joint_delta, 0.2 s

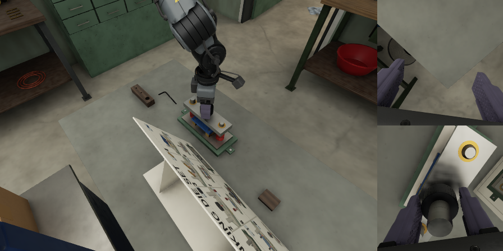R joints -31 94 -23 130 -41 -29 -148, 185 -399 122, 0 0 -100, 100 -9 0, 51. L joints 95 11 -114 98 -58 -3 -106, 452 -9 222, 9 -13 -99, -97 20 -11, 94. Torso joints 582. Base. Camera 643 -398 627, -60 -9 -79, -8 100 -5

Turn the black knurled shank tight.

R498501502500501501332460 B500500500
